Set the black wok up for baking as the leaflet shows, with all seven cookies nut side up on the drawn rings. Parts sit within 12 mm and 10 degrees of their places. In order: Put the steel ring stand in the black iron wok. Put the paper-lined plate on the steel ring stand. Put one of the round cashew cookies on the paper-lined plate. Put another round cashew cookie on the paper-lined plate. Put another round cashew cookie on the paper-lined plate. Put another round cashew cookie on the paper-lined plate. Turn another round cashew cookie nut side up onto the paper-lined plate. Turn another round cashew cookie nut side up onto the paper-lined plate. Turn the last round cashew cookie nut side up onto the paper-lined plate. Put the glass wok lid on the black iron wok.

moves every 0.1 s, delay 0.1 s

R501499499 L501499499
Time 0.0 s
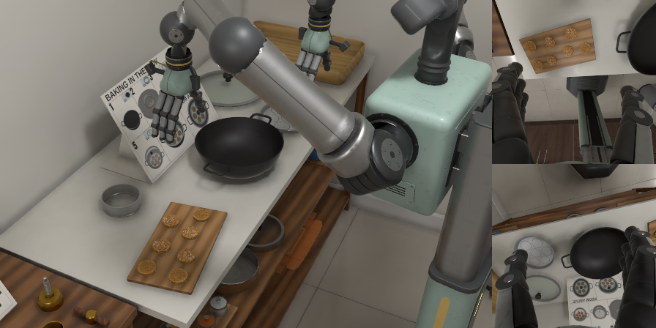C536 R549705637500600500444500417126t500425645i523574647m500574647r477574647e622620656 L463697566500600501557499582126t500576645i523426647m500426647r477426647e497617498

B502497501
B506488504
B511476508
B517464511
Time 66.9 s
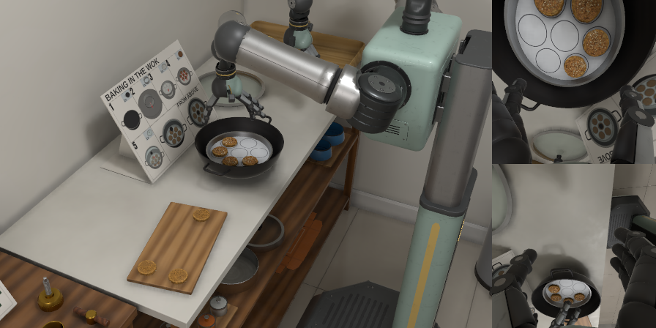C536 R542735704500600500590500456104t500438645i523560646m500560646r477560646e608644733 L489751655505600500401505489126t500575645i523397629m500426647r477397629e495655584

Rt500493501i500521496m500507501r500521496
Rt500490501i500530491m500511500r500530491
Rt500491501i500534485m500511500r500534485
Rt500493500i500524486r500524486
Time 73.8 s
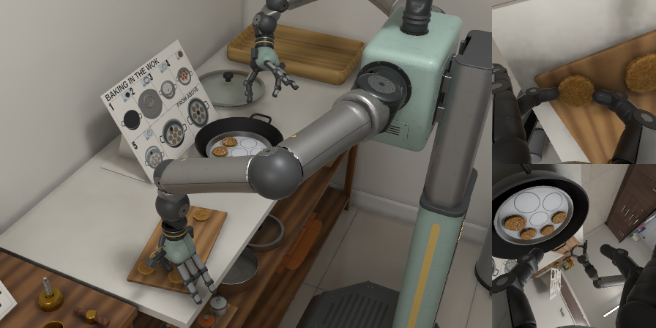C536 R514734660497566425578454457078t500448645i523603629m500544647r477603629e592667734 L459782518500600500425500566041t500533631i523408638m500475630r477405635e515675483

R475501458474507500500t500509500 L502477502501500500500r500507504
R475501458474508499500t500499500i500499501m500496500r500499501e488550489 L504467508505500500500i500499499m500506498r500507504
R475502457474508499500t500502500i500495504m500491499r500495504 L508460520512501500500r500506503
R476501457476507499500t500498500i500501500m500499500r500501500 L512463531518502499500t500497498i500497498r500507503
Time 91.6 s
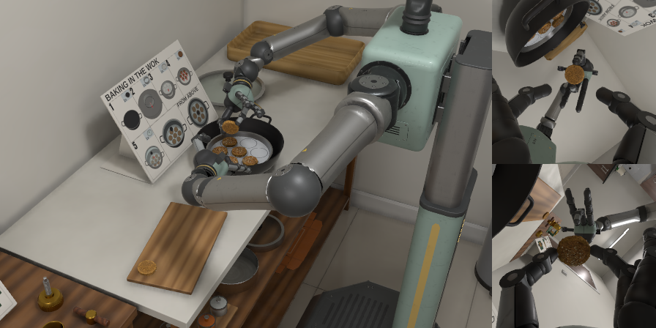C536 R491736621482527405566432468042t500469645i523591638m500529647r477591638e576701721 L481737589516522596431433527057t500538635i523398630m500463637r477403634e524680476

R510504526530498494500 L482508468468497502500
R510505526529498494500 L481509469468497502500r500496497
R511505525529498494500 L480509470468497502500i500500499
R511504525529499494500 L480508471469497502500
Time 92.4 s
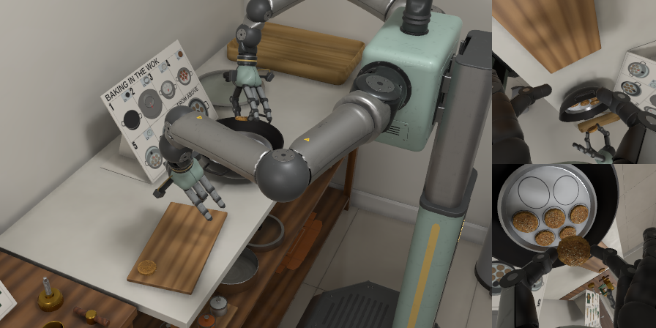C536 R500742644496592460559470425042t500469645i523591638m500529647r477591638e567661716 L463747560504590543428473564057t500538635i523400631m500463637r477401632e518674480

R509524520526499495500e475484464 L475517466472497502500i500496497
R508534517522499496500e476498468 L475522464476498502500r500499499e474486530
R505533509512499498500 L476526463483498502500i500497497e482489522
R503526503 L476527464489499502500i500499499e487497516
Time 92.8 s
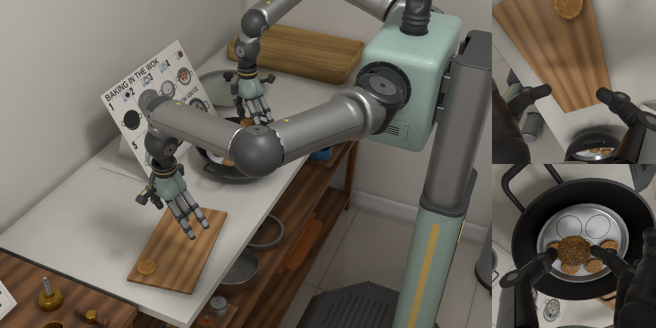C536 R503754653503600494559493419042t500469645i523591638m500529647r477591638e557653702 L452756544501600507426496567057t500538635i523397629m500463637r477397629e507668492

R503515501501500500500 L478530464494499501500
L479530466
L483525473
L489518481
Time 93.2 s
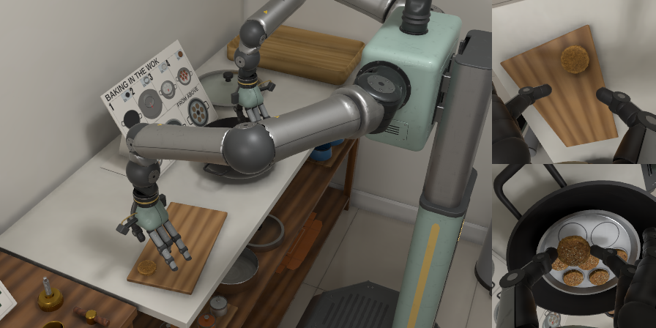C536 R504760654503600496559495419042t500469645i523591638m500529647r477591638e555656700 L442769529501600500425500566057t500538635i523397629m500463637r477398629e503669496

L495508491
L499501498
hold
hold
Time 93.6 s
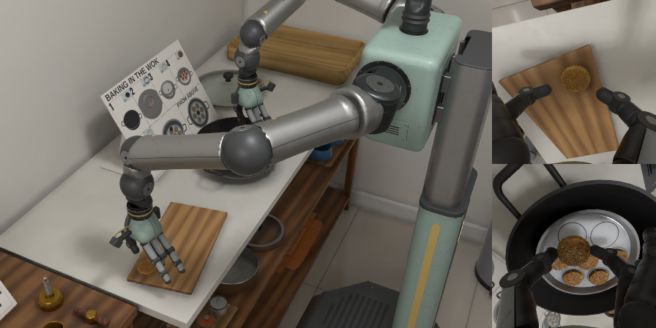C536 R504759653503600496559495419042t500469645i523591638m500529647r477591638e555656700 L439772525500600500425500566057t500538635i523397629m500463637r477398629e502671497

hold
hold
R501507500 L501510501
R501515501 L501520501
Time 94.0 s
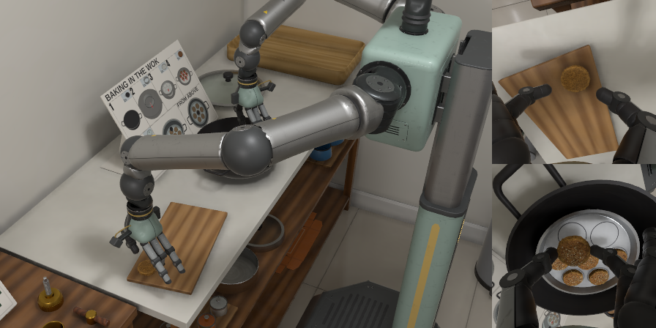C536 R504760653503600496559495419042t500469645i523591638m500529647r477591638e555657700 L439773525500600500425500566057t500538635i523397629m500463637r477398629e502671497

R501519501 L501521501
R501517501 L501514501
R502514500 L502507501
R502509501 L502501500500500500500
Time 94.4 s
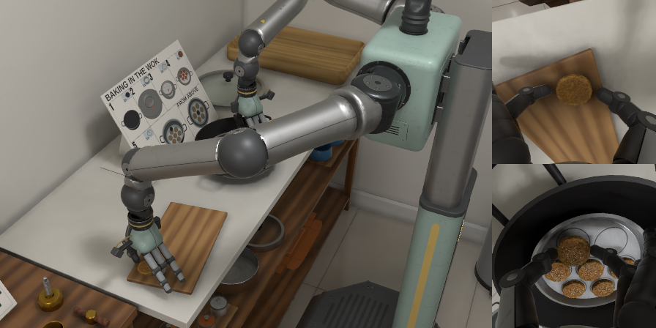C536 R504768654503600496559495419042t500469645i523591638m500529647r477591638e553661700 L439781525500600500425500566057t500538635i523397629m500463637r477398629e500674499

R502505500
R501502500
hold
Lt500500501
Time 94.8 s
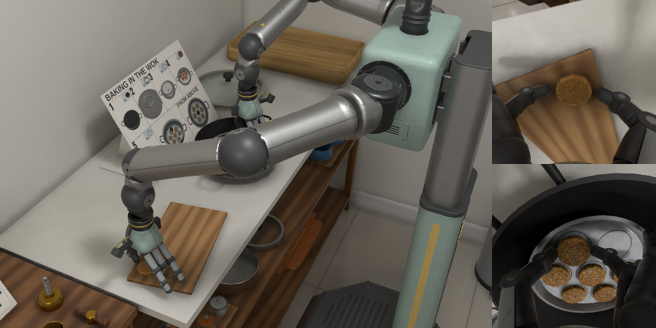C536 R504770654503600496559495419042t500469645i523591638m500529647r477591638e553663700 L439781525500600500425500566057t500538635i523397629m500463637r477398629e500675499

Rt500503500m500496499 Lt500498498m500502497
Rt500501500m500499500 Lt500495495m500505494
Rt500499500m500501500 L502501500t500491494m500508494
Lt500489496m500510496
Rt500498500 Lm500510499
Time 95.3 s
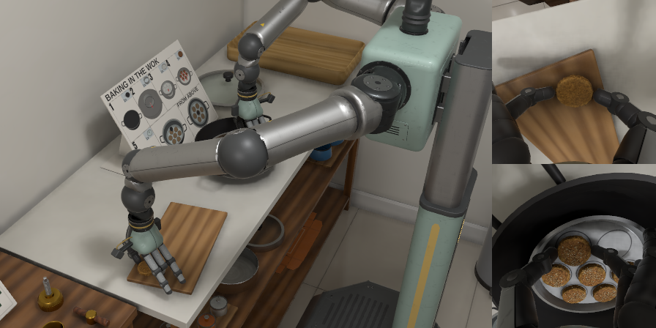C536 R504770653503600496559495419044t500469645i523591638m500530647r477591638e553663700 L439782525500600500425500566045t500532630i523397629m500470631r477398629e500675499

R502499501m500501500 Lt500499502m500501500
Rt500496500m500503500 Lt500506504i500502502m500503498r500501501
Lt500504504i500506505m500506497r500505505
Rt500498500i500505496r500505496 Lt500502502m500505497r500506505
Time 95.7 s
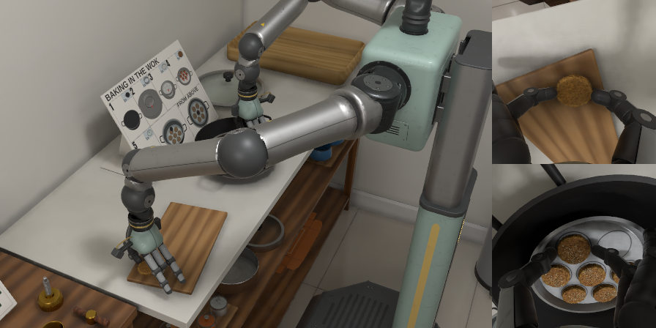C536 R504770654503600496559495419047t500466645i523591638m500532647r477591638e553663700 L439781525500600500425500566042t500532631i523397629m500472631r477398630e500675500

Ri500508494r500508494 Lt500497498i500506505m500505499r500506505
Ri500509493r500509493 Lt500496497i500506505r500505504
Ri500507495r500507495 Lt500496497i500506505
Ri500504496r500504496 L502500500t500497497
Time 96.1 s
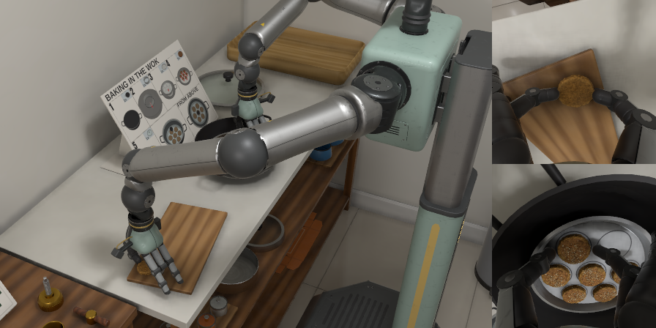C536 R504770654503600496559495419050t500465645i523599632m500533647r477599632e553663700 L439782525500600500425500566041t500532631i523405635m500474630r477406637e500675499

Ri500502498r500502498 L502500500i500501501
Ri500501499r500501499 Lr500501500
hold
Lt500496498m500506499
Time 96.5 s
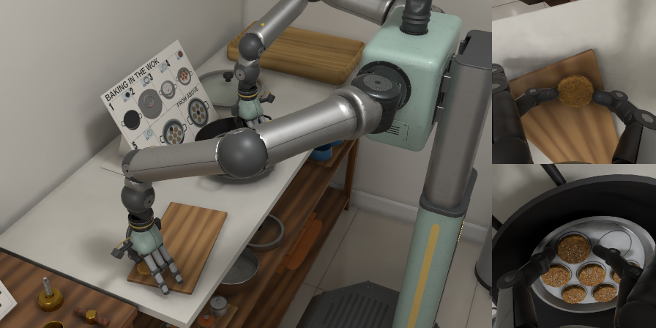C536 R504770654503600496559495419050t500465645i523602629m500533647r477602629e553663700 L439782525500600500425500566041t500532629i523407638m500474630r477407637e500675500

L501500501
R501497500
R501487500 L501498501
R501475500499500500500 L501493501
